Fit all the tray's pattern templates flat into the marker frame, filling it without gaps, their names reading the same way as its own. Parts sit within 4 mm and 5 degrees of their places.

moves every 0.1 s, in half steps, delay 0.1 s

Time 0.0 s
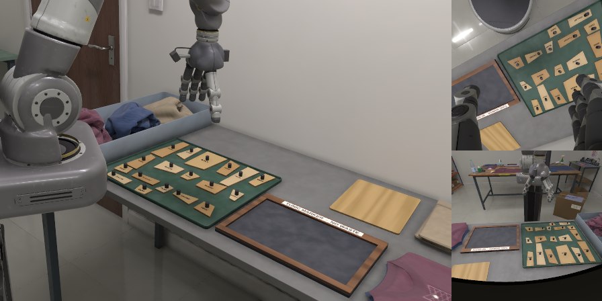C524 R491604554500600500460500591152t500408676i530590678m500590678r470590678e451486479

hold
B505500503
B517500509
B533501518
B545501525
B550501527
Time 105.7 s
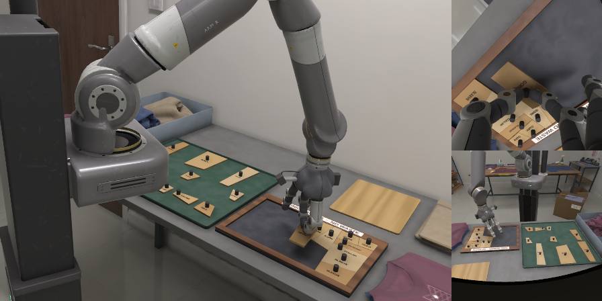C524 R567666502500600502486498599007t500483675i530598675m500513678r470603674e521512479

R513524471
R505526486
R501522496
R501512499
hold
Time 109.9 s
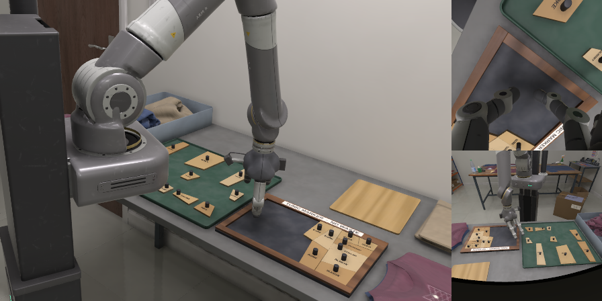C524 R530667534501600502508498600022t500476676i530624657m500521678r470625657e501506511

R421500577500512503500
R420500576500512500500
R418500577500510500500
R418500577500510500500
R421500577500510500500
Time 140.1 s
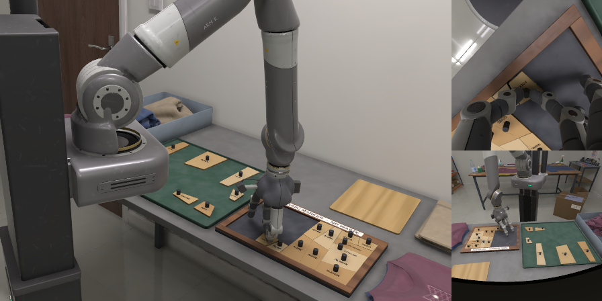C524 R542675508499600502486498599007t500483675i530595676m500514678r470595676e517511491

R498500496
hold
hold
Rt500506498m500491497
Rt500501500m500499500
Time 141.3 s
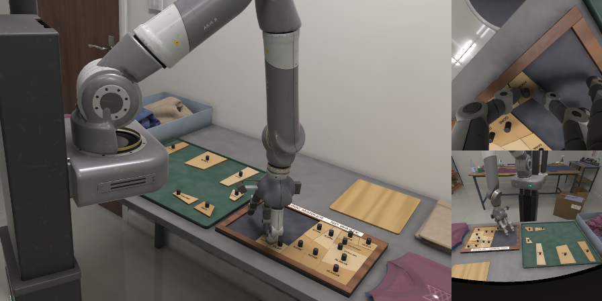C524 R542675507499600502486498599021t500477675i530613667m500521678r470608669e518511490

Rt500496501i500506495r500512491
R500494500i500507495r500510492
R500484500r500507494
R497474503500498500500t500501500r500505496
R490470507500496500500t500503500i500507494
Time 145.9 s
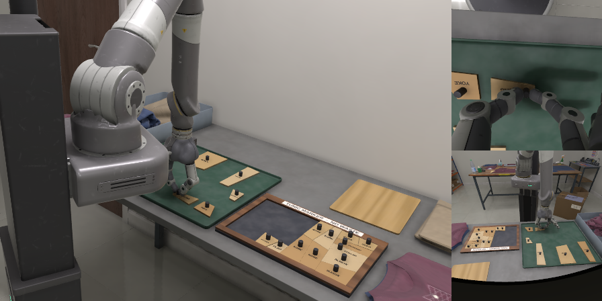C524 R476676563498600501420498560008t500483675i530620661m500514678r470620661e475511536

R503472497i500492506r500492506
R508464494i500492506r500492505
R521466486i500492505r500492505
R537472474i500497502r500492505
R561480461i500499501r500492505
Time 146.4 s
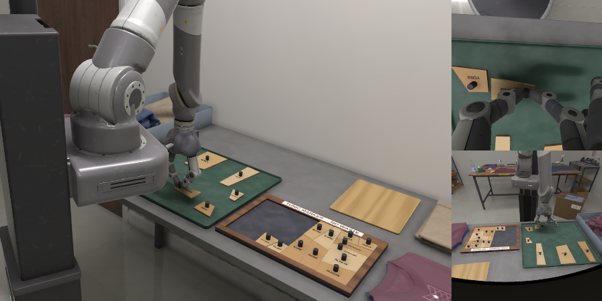C524 R479668560498600502420497560007t500483675i530606671m500513678r470607670e477504528

R576488450i500498501r500492504
R583494446i500499500r500493503
R583498443
R584500441499500499500i500506496r500496502
R583500443
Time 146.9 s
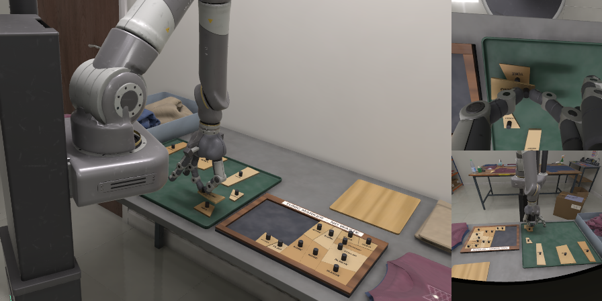C524 R500665546498600502420497560007t500483675i530601675m500513678r470597675e493502514

R583500446
R584500444
R584500444
R584500444
R583500446e536508452
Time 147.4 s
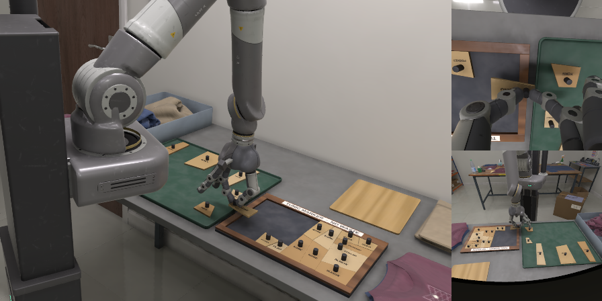C524 R521665532498600501420498560007t500483675i530603673m500513678r470594677e505503502

R580500446
R572502452
R562506459
R543516471
R525524485
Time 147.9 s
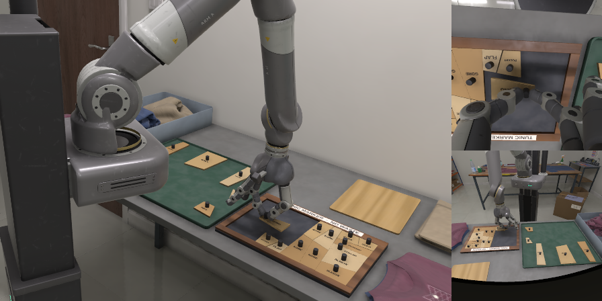C524 R543666518498600501420497560007t500483675i530603673m500513678r470594677e516508488

R512526492500500497500
R504522496
R501512499499500499500
R500504500
hold
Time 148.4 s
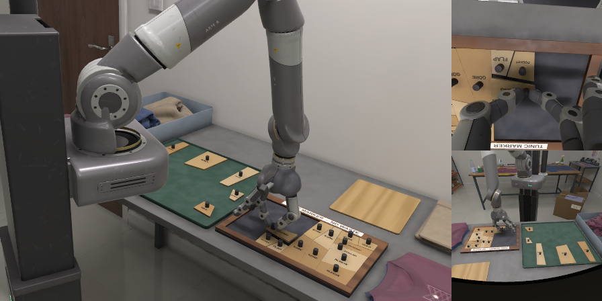C524 R546672516499600501420498560007t500483675i530603673m500513678r470594677e519512489

hold
R500508500
R499516501501500501500
R499514499
R500508494
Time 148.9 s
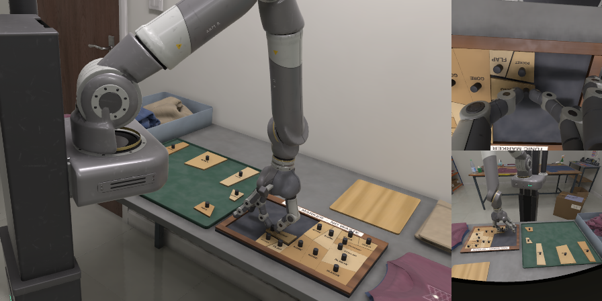C524 R546674516498600501420498560007t500483675i530603673m500513678r470594677e520513489

R500502494
R500500494
hold
hold
hold
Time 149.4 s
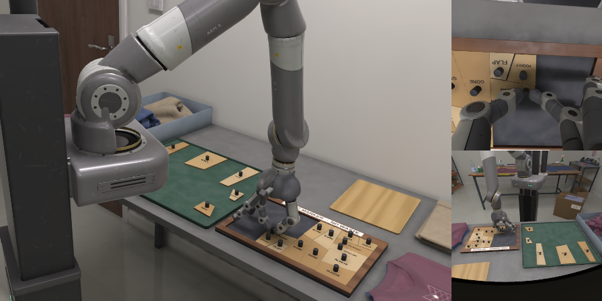C524 R546675515498600501420498560007t500483675i530603673m500513678r470594677e520513489

Rt500509497i500504498m500487495
Rt500503499i500501499m500495498
Rt500499500i500499500m500501500
Rt500498500i500499501m500502500
Rt500496500m500503500
Rt500496500m500503500
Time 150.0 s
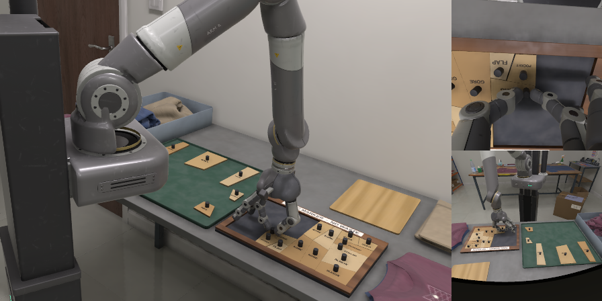C524 R546675515498600501420498560011t500481675i530603673m500516678r470594677e520513489

Rt500496500i500502499m500504500r500504498
Rt500497500
hold
Rt500498500
R500498500
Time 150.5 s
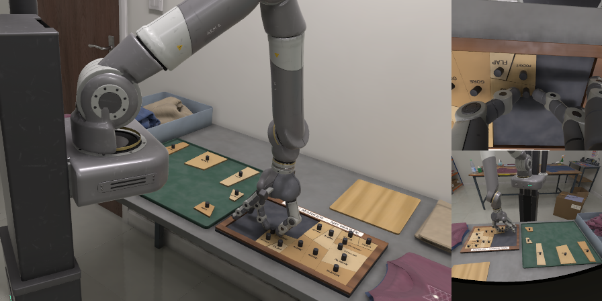C524 R546675515498600501420498560020t500477675i530606671m500520678r470598675e520513489

R500488500
R499478501t500501500i500507495m500501500r500510495
R496472507i500512491r500518489
R492470517i500509493r500519488
R483480539t500500501i500513489r500515489
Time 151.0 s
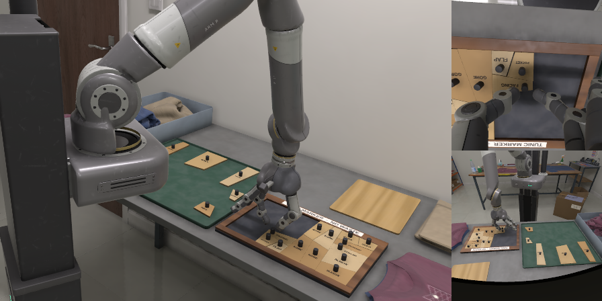C524 R545670516499600502420498560021t500477675i530611668m500521678r470610668e518510488

R474492561i500512490r500510492
R465498579r500506495
R460500591r500504497
R459500595
R460500596i500505496r500501499
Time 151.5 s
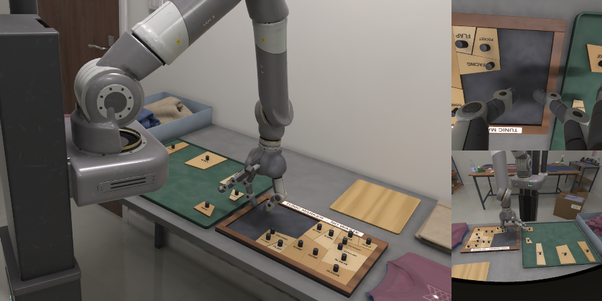C524 R535668539498600501420498560021t500476676i530621661m500521678r470625657e511510502

R460500596
R460500594
R459500595
R459498595
R459498595e468518555
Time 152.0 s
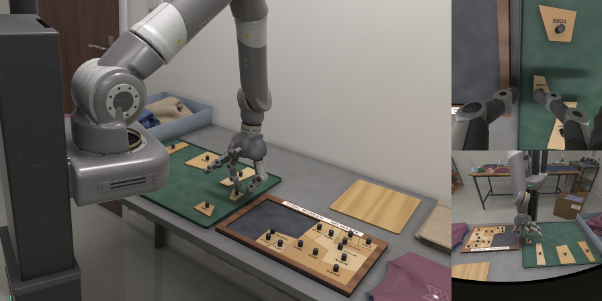C524 R524668565498600501420498560021t500476676i530625657m500521678r470625657e504514518

R459500595e468520555
R460500597e472524551
R460500594e472528548
R460500594e471528547
R459500595e471532547
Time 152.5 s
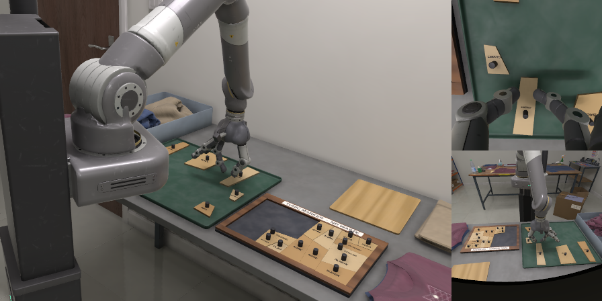C524 R512668591498600501420498560021t500476676i530625657m500521678r470625657e495521533

R459500595e471534547
R460500594e469538545
R462500595
R461500592
R464506584
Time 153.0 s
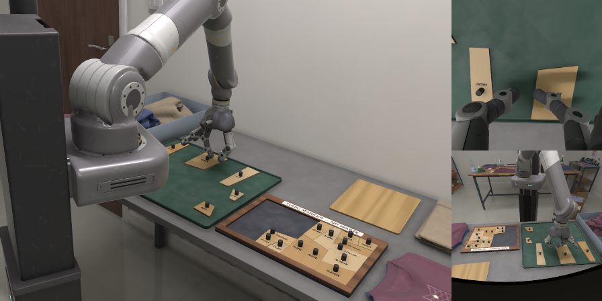C524 R501668618498600501420498560021t500476676i530625657m500521678r470625657e487532545

R469512572
R478514550
R489512530
R496506513
hold
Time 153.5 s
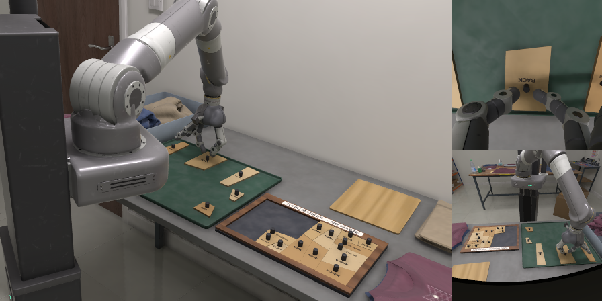C524 R496671630498600501420498560021t500476676i530625657m500521678r470625657e483542552

hold
hold
R500514500
R501526499
R501526499
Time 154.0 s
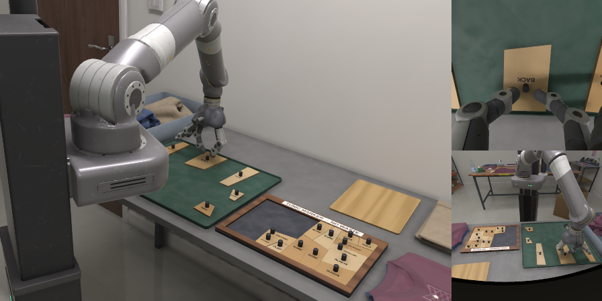C524 R496674630498600501420498560021t500476676i530625657m500521678r470625657e483544552

R500516500
R500508500
hold
hold
Rt500505500m500495500
hold
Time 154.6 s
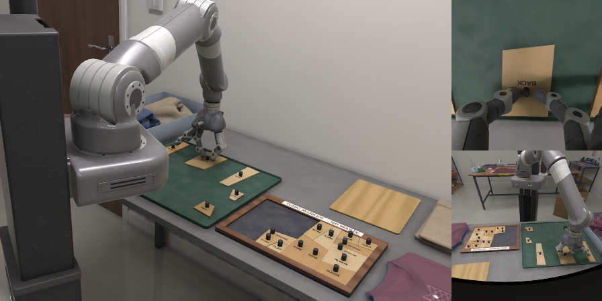C524 R496676630498600501420498560020t500477676i530625657m500520678r470625657e483546553

Rt500505500m500495500
R499502499t500505500m500495500
Rt500505500m500495500
Rt500501500m500499500
Rt500504498i500498502m500492497r500498502
Rt500509496i500494505m500485493r500493506
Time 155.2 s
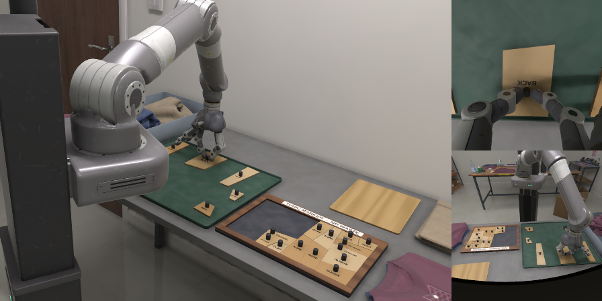C524 R496676630499600501420498560010t500482676i530625657m500515679r470624657e483545553

Rt500512495i500493506m500480491r500493506
Ri500493506r500492506
R500496500t500512495i500492506r500492506
R500488500i500492506r500492506
R501476499t500508497i500492506m500487495r500492505
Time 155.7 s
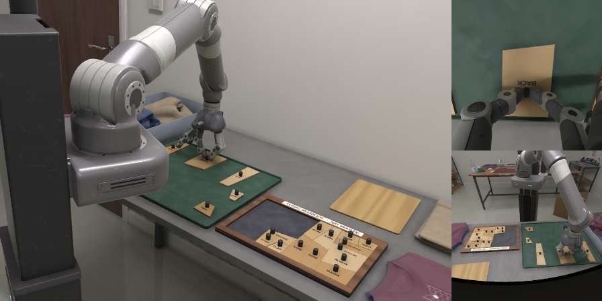C524 R496675630498600501420498560007t500483675i530614666m500514678r470614666e483545553

R503466497t500505498i500492505m500492497r500492505
R509462487i500495503r500492505
R520466469t500507498m500489496r500492505
R533474452t500508497i500496502m500487495r500492504
R545482430t500509497i500495503m500485494
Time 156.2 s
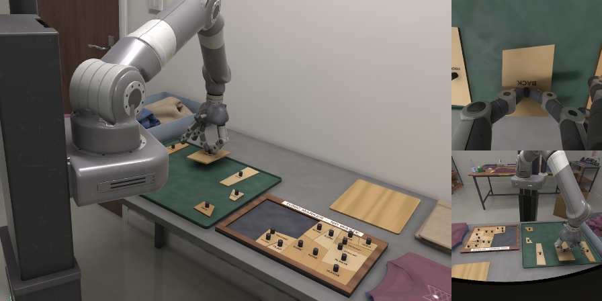C524 R499667626498600502420498560008t500483676i530606671m500514678r470602673e484538549

R553490419t500510496m500483493r500496502
R556496416t500512495i500496502m500482492r500497501
R556500416i500498501m500481491r500497501
R556500416
R554498414i500498500
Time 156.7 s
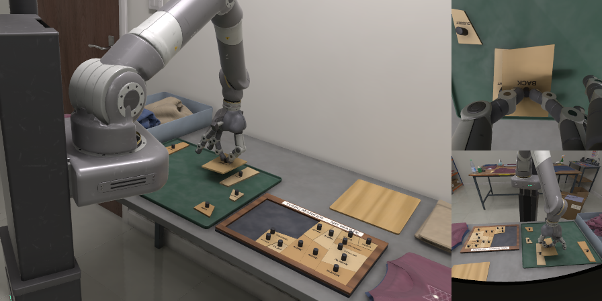C524 R515665601498600502420498560007t500483676i530600674m500514678r470595676e496524535

R554498414
R556500416i500498501m500482492
R557500417i500497501
R556500416
R556498416
